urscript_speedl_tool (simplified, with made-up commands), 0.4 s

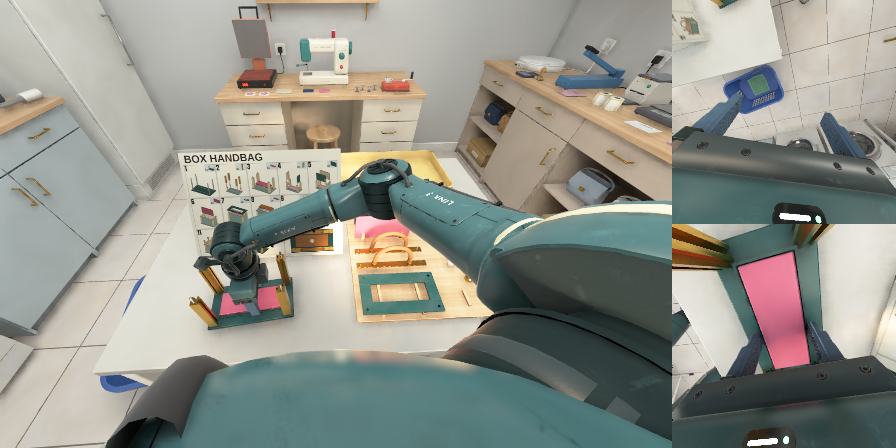R -197 554 287, -1 100 0, -16 0 99, 65. L -547 160 125, 0 100 0, -39 0 -92, 110. Base. Head -29 46. Camera 586, 0 72 70, 100 0 0

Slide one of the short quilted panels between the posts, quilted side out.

right: speedl(in_tool([0.003, 0.000, -0.144, 0.00, 0.00, 0.00]), a=5)
right: rq_move(105)
left: speedl(in_tool([0.000, 0.000, 0.000, 0.00, 0.00, 0.00]), a=5)
left: rq_move(0)
set_base([0.000, 0.000, 0.000])
set_head([0.00, 0.00])
